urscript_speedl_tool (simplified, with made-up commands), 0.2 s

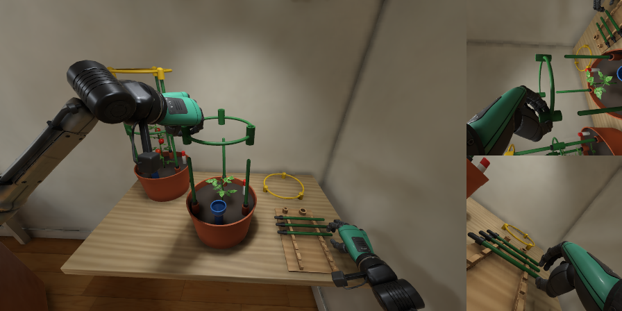R 347 516 367, 4 78 62, 4 -62 78, 20, tips 15 30 124, 23 65 125, 7 64 126, -10 40 66, -21 40 59. L -121 156 408, -27 64 72, -88 15 -46, 16, tips 16 -32 124, 21 -63 125, 4 -63 125, -12 -58 122, -28 -59 109. Base. Head -4 19. Camera 575, 1 49 87, 100 -1 0

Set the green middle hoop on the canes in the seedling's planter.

right: speedl(in_tool([0.000, 0.000, 0.000, 0.00, 0.00, 0.00]), a=5)
right: rq_move(203)
right: set_thumb([0.000, 0.000, 0.000])
right: set_index([0.000, 0.000, 0.000])
right: set_middle([0.000, 0.000, 0.000])
right: set_ring([0.000, 0.000, 0.000])
right: set_little([0.000, 0.000, 0.000])
left: speedl(in_tool([0.016, 0.001, 0.014, 0.00, 0.00, 0.00]), a=5)
left: rq_move(250)
left: set_thumb([0.000, 0.000, 0.000])
left: set_index([0.000, 0.000, 0.000])
left: set_middle([0.000, 0.000, 0.000])
left: set_ring([0.000, 0.000, 0.000])
left: set_little([0.000, 0.000, 0.000])
set_base([0.000, 0.000, 0.00])
set_head([0.00, 0.00])
